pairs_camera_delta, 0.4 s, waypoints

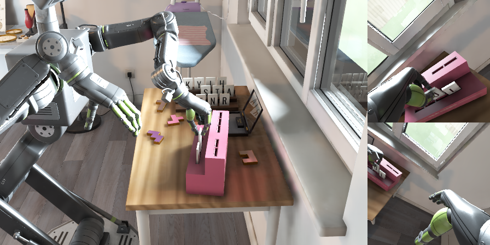R -168 9 924, 2 88 48, 99 3 -9, 96, tips 15 -12 123, 21 106 124, 4 106 125, -13 107 122, -28 104 102. L 53 31 1307, 7 88 47, -99 2 10, 0, tips 15 -39 124, 16 -57 125, 6 -44 71, -10 -40 63, -21 -39 57. Base. Camera 812, -2 -88 -48

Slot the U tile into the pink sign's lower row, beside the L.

R: position x=+0 y=+0 z=+0 | L: position x=-1 y=+4 z=+2 thumb thumb_x=+0 thumb_y=-2 thumb_z=+0 index index_x=+0 index_y=+3 index_z=-1 middle middle_x=+0 middle_y=+0 middle_z=+0 ring ring_x=+0 ring_y=+0 ring_z=+0 little little_x=+0 little_y=+0 little_z=+1 | base forward=+0 left=+0 turn_left=+0.0
